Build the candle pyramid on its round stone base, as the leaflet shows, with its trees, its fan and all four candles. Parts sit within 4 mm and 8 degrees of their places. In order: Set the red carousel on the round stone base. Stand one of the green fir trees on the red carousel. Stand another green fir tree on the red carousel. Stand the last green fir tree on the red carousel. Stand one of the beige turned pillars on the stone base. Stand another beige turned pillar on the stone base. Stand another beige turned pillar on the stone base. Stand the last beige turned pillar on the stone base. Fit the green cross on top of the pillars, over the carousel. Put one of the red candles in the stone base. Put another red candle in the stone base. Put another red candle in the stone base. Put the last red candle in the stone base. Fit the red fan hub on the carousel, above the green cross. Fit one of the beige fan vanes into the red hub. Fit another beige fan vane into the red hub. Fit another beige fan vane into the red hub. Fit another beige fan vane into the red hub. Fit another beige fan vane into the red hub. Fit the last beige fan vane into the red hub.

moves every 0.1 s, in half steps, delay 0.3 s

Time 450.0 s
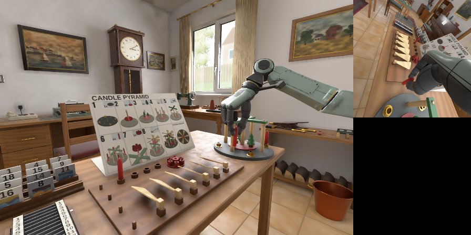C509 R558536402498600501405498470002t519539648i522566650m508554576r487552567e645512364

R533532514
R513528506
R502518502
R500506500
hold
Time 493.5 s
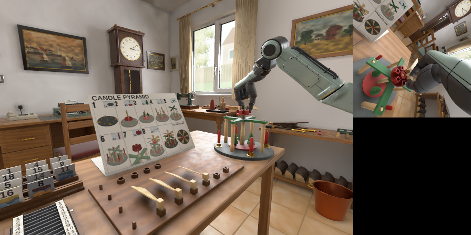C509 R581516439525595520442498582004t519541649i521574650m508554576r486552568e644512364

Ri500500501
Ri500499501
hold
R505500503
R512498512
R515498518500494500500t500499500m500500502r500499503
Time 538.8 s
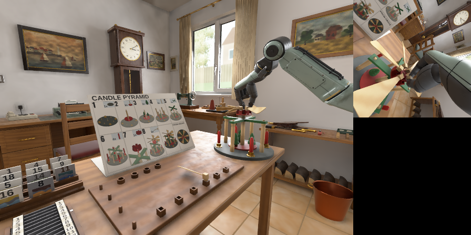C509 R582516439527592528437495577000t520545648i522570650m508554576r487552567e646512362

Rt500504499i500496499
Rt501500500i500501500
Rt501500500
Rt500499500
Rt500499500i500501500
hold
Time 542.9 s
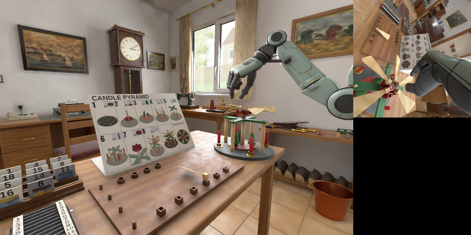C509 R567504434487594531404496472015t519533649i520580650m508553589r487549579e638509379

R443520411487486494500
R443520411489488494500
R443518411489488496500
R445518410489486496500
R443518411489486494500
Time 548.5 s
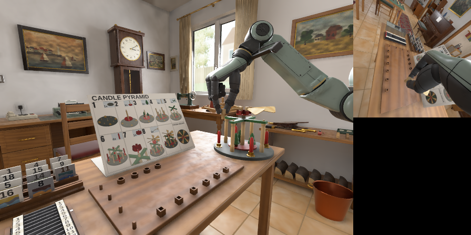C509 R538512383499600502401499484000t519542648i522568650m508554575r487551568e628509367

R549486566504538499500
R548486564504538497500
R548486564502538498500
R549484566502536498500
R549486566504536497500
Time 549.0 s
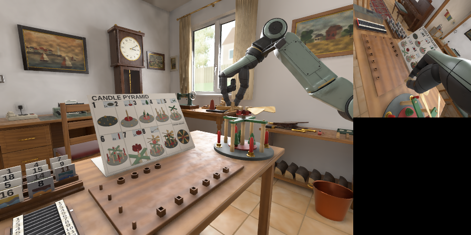C509 R553507402500600503403499523000t519542648i522568650m508554575r487551568e636511367

R547486567504538497500
R547484567502538498500
R547484567502538498500
R549486566504536497500
R549488566504536497500
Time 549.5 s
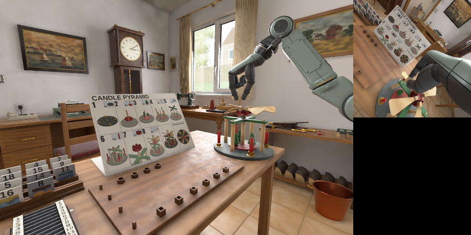C509 R565503418501600504414499552000t519542648i522568650m508554575r487551568e637511369

R549494566502538498500
R544506561502536498500
R530530543502524498500
R516550521502512498500
R506546509
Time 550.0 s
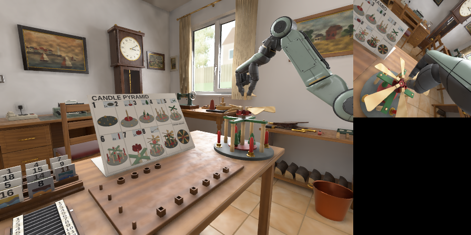C509 R579500437504600503439499580000t519542648i522568650m508554575r487551568e637510375

R502530502
R500514500
hold
hold
hold
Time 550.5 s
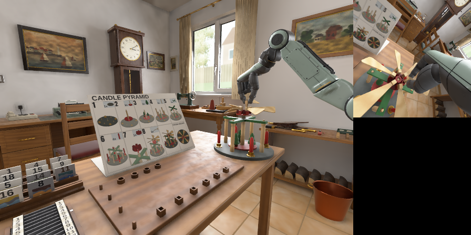C509 R581509440505600504444500583000t519542648i522568650m508554575r487551568e642511370

hold
R502500500500502500500
R502502500500506500500
R500502500500508500500
R500502500500508500500
R502502500500506500500
R502504500500506500500
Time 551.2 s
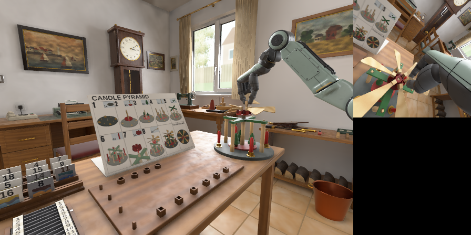C509 R582510440505600504445499584000t519542648i522568650m508554575r487551568e642511369

R500506500
R500508498
R500510498
R500510500
R500510502
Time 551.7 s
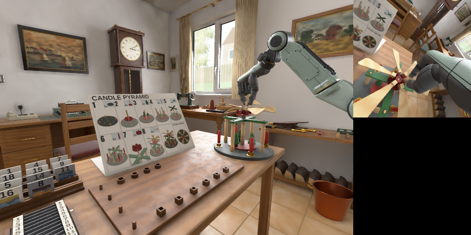C509 R582511440505600504450499587000t519542648i522568650m508554575r487551568e642512368

R500510500
R500510500
R500508500
R502508500
R502508500
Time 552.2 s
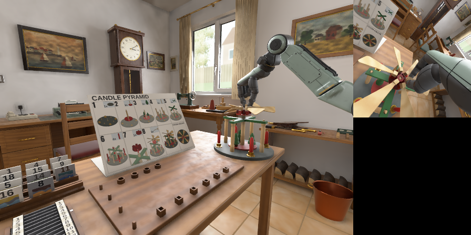C509 R582514440505600503450499587000t519542648i522568650m508554575r487551568e644512367

R500506500
hold
hold
R500500498500508500500
R502502498500516500500
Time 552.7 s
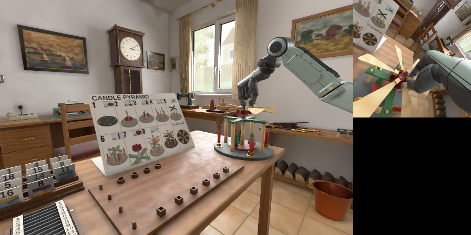C509 R582516440505600504450499587000t519542648i522568650m508554575r487551568e645512366

R503502495500522500500
R505502493500528498500
R503502493500530498500
R501502496500528500500
R503502493500528500500t503516494
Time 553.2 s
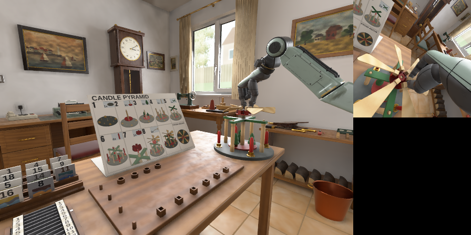C509 R582516439505600503460499592000t519542648i522568650m508554575r487551568e645512365

R503502493500528500500
R501500496500524500500
R501500496500520498500
hold
hold
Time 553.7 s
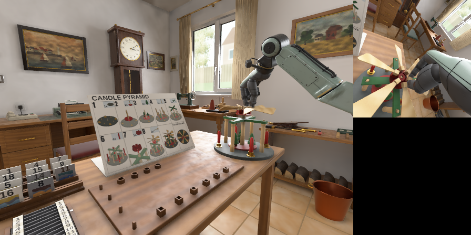C509 R583516437505600502486499599000t519542648i522568650m508554575r487551568e642512366

R500502500500500500500
hold
hold
R500500498500508500500
R499500496500516500500
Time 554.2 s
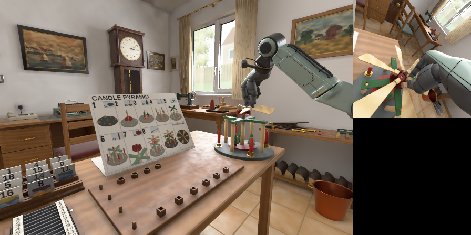C509 R583516437506600501495499600000t519542648i522568650m508554575r487551568e640512366

R499502496500520500500
R499502496500518500500
hold
R500500500500504500500
hold
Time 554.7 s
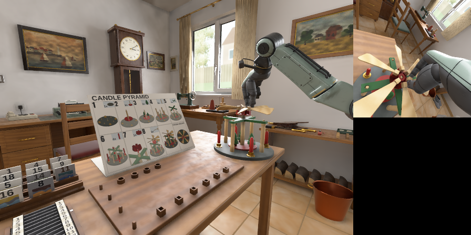C509 R583516436506600501505499600000t519543648i522568650m508554575r487551568e639511367

hold
Rt503515496i503483494
Rt501507498i501492497
Rt500500499i500501500
R500502500t500500499
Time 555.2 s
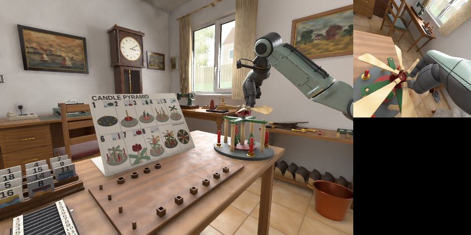C509 R583516436506600500510499599000t519543648i522568650m508554575r487551568e638511367

Rt500499500
Ri500501500
Rt501499500
Rt501498500i500503500
hold
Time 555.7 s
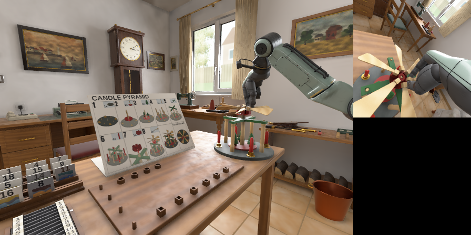C509 R583516436506600500510499599002t519540648i522569651m508554575r487551568e638511367

Rt500498500
Rt500498500i499500500
hold
hold
R502500500t500501500
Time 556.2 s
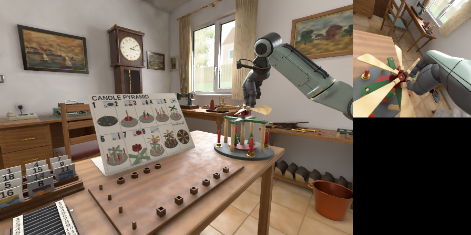C509 R583516436506600500510499599006t519538648i522572650m508554575r487551568e638511367

R513498502
R521496502
R520498500500504500500i500502500m500500502r500499504
R516500499500506498500t500500501m500498508r500498507
Rt500501501m500499506r500497508
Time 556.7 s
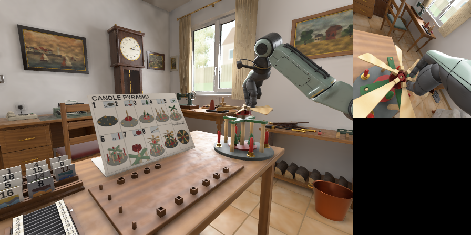C509 R584516436506600500510499599006t519538648i521572651m508554575r487551568e639511367

R502500500500502500500m500499509r500499506
Rr500499505
Rm500500506r500500503
hold
hold
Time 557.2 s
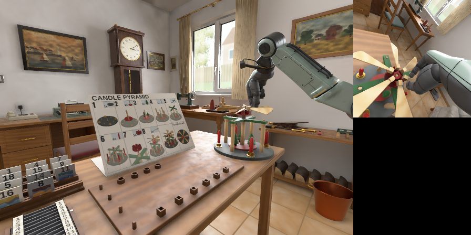C509 R588516436506600500513499599005t519539649i521574651m508553583r487548576e640512366

hold
R500500498500502500500
R500500498500504500500
R500500500t500499500
hold
Rr500500501
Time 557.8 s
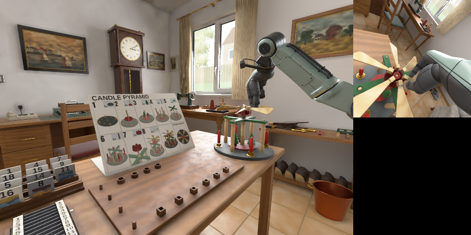C509 R588516435506600500514499599005t519539649i521574651m508553589r487548579e640511366

hold
R500500500500502500500
R500500498500506500500
hold
hold
R502500498500504500500
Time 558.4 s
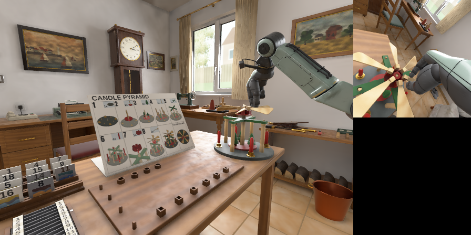C509 R588516435506600500516499599006t519538649i521574651m508553589r487548580e640511366

R502502498500506500500
hold
hold
hold
hold
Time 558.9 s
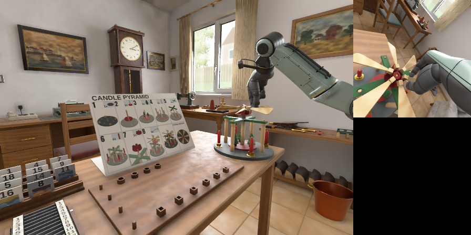C509 R588516435506600500520499598006t519538649i521574651m508553589r487548580e639511367

hold
R502500498501502508500
R505500493502506514500
R508500488504510520500
R508500488506510523500
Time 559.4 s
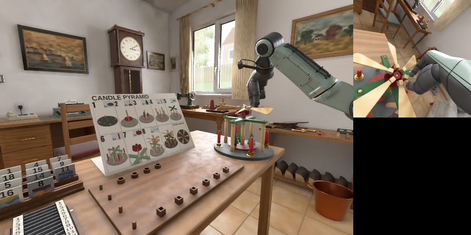C509 R588516435505600500520499598006t519538649i521574651m508553589r487548580e639511367

R506500487506510523500
R506500487506512523500
R504502489506510521500
R503502491505506515500
R501500494503504508500
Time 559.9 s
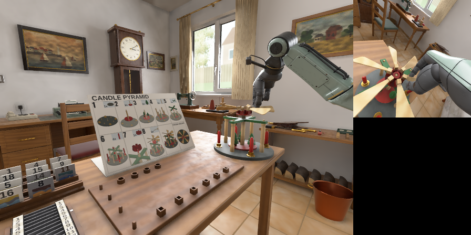C509 R589516432486599505529499596006t519538649i521574651m508553589r487548580e647513361

R500500498
hold
hold
hold
hold
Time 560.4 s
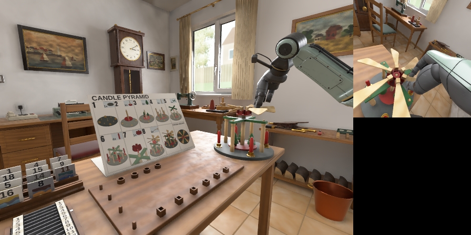C509 R589516431477597509534499594006t519538649i521574651m508553589r487548580e653513357

hold
hold
hold
hold
hold
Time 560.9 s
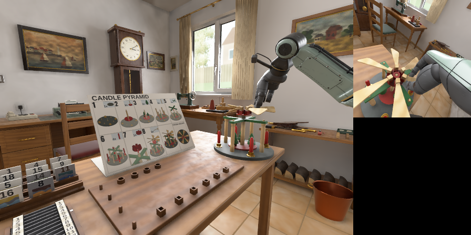C509 R589516431477597509534499594006t519538649i521574651m508553589r487548580e653513357

R500488502t500499500i499502500
R501474504t500495500i499505499
R500474502t500494500i499507499
R500480500
Rm499500501
hold
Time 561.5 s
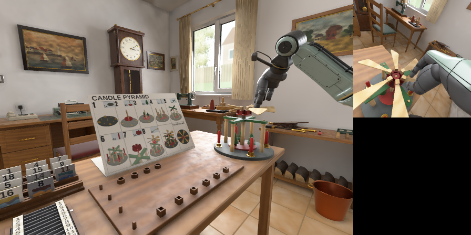C509 R589513431477597509534499594008t519537649i521575650m508553589r487548580e652513358

hold
hold
R500496500
R500484500e502484500
R500468500e502468498
R500456500e500458500
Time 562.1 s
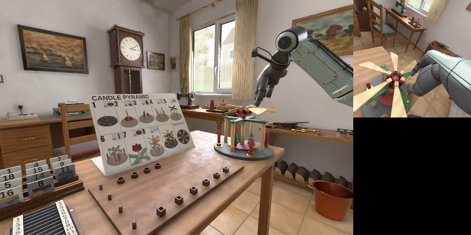C509 R589511431477597509534499594015t519532649i520581650m508553590r487548580e650513359

R500450500e494458503
R500450500e494458503
R500456500e498458500
R500458500e500458500
R500460500e502458500
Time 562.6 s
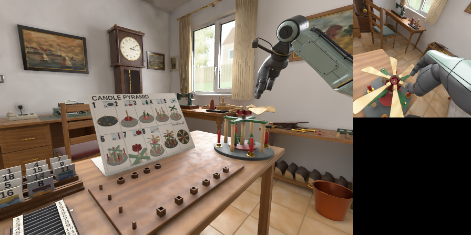C509 R589501431477597509534499594015t519532649i520581650m508553590r487548580e649504360

R500458500e502458500
R500460500e504458497
R500468500e509458494
R500484500e509474494
hold
